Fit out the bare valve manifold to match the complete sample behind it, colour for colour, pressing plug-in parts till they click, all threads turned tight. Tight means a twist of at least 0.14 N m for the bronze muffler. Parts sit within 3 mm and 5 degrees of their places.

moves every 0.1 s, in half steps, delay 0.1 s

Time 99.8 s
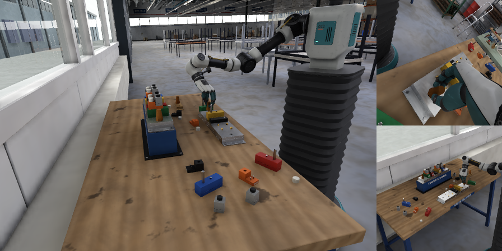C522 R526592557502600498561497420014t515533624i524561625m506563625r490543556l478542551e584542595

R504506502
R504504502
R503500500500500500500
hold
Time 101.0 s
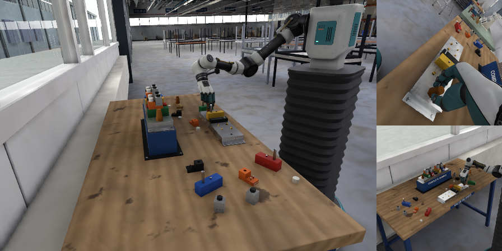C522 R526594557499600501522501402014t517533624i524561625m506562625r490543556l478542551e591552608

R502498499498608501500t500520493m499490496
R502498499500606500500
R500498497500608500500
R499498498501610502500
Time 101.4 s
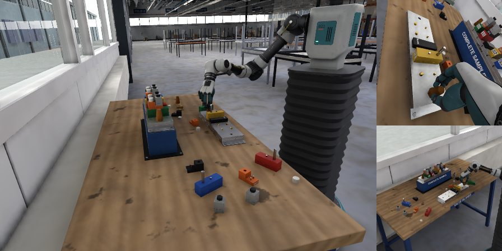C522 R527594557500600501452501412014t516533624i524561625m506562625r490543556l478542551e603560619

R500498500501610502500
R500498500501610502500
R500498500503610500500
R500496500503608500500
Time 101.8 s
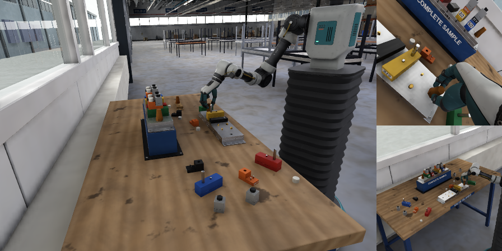C522 R526594556501600500405500469014t516533624i524561625m505562625r490543556l478542551e614569606

R501496502503610500500
R501496502503608500500
R501496502503608500500
R501496502501608502500t499520493m500491497
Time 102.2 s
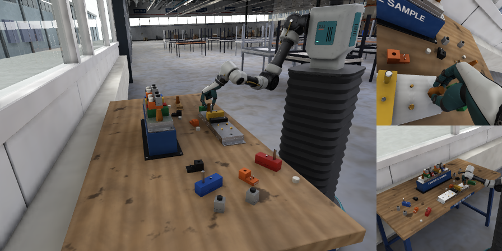C522 R526594556501600500406501534014t516533624i524561625m505562625r490543556l478542551e615568585

R502496503501606502500
R502496503500576500500
R504496502500536500500
R505496504500508500500
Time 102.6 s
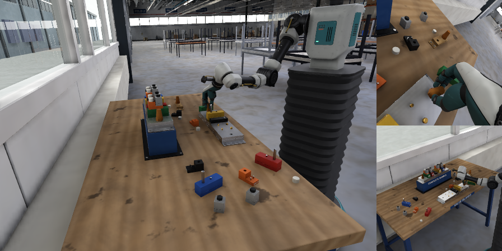C522 R526594556500600500455500589014t515532624i523560625m506562625r490543556l478542551e607559572

hold
hold
Rt501513496i499495498m500495497
Rt500502500i500499500m500499500
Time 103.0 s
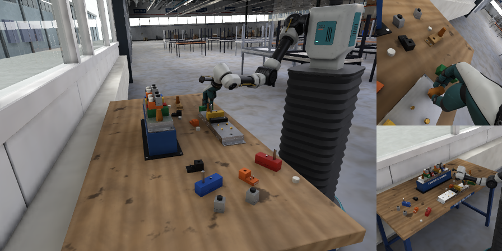C522 R526594556500600500459500591014t514532624i523560625m506562625r490543556l478542551e607558571

Rt500498500i500502500m500502500
Rt499497500i500504500m500504500
Rt499493499i500508500m500508500r500499501l500499501
Rt499492499i500509500m500508500r500499502
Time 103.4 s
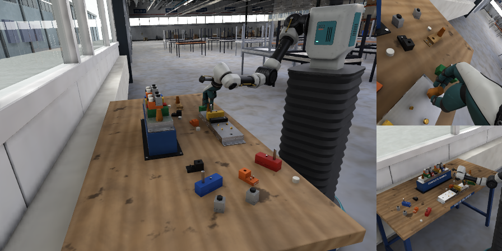C522 R526594557500600500459500591019t515529625i524562625m506564625r490543556l478542551e607558571

Rr500498506l500499504
Rt501498500r500499504
Rl501499506
Rr501498503
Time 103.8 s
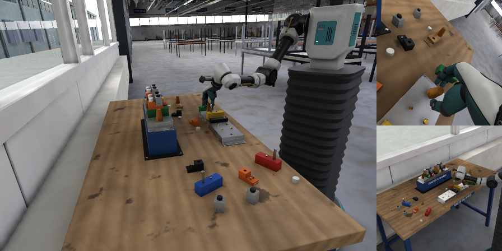C522 R526594557500600500459500591035t514521624i524571625m506571625r490541560l478540554e607558571

R503496500500484500500r501498504l501499504
R503498500500446500500r500499503
R503498500500412500500
R503496500500394500500m501500500r500501501
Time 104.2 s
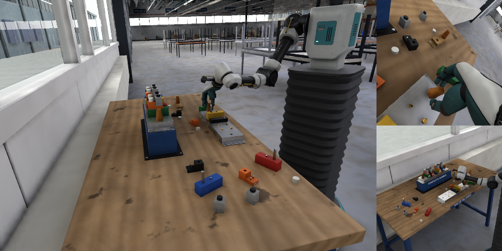C522 R526594557501600500446501584034t515522624i524571625m506571625r491539564l479539559e609561574

R503494500498390501500r500501501
R503496500498392501500r500501501
R503496500498392501500
R502496499500392500500r500500501
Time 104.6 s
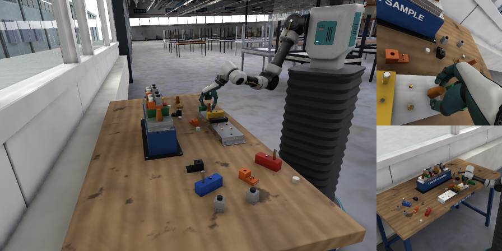C522 R526594557501600500403501526034t515522624i524571625m507571625r490540565l479539559e616569590

R502496499500390500500
R502496499497392500500
R504496499497390500500
R503496500497390500500
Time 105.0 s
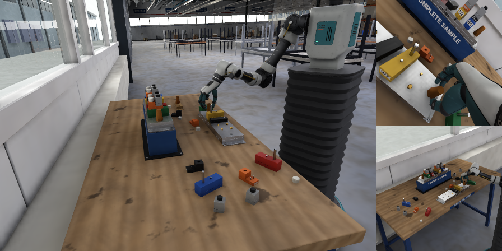C522 R526594557500600502411501454034t515522624i524571625m507571625r490540566l479539559e612568609

R503496500499392498500
R500496500499394498500
R500494497499394498500
R500494497498394497500
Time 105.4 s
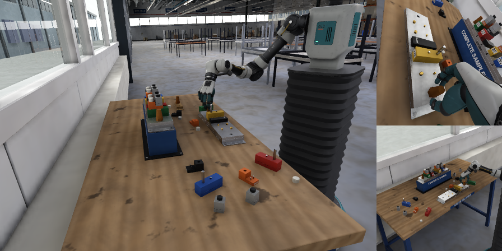C522 R526594557499600502466502406034t515522624i524571625m507571625r490540566l479539559e601558618

R502494499498394497500
R502496499499396498500
R503496498499404498500
R506494498499438498500
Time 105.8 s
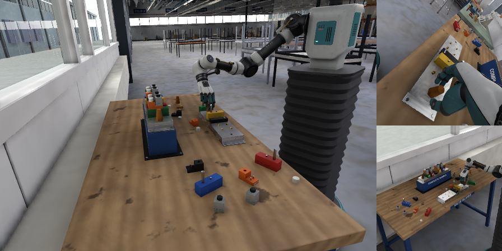C522 R526595557499600500536501407034t515522624i524571625m507571625r490540566l479539559e589549604

hold
R505494504
hold
hold
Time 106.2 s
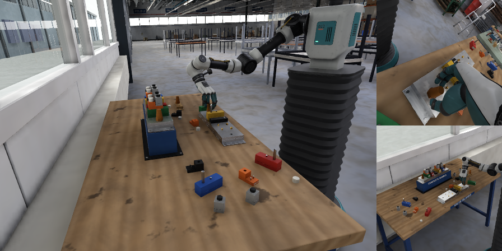C522 R526594556500600499560500420034t515522624i524571625m507571625r490540566l479539559e585544595

hold
Rt500504500i500496500m500495500
hold
Rt500504500m500495500
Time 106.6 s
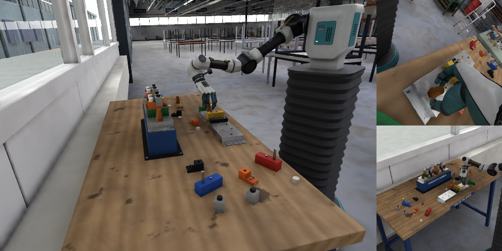C522 R526594557500600500560500420033t515523624i524571625m507570625r490540566l479539559e585544595

Rt500504500i500496500m500495500
Rm500495500
Rt500503500i500496500m500495500
Rt500504500i500496500m500495500
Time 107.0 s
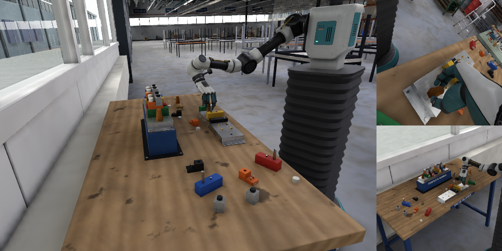C522 R526594557500600500560500420021t515528624i524565625m507563625r490540566l479539559e585544595

Ri500496500m499500500
Rt500499500i500496500
Rt500501500i500501500m500498499
Rt500510498i499497499m500493498r500500499l500500499
Rt501517495i499493497m500490496r500500497l501500497
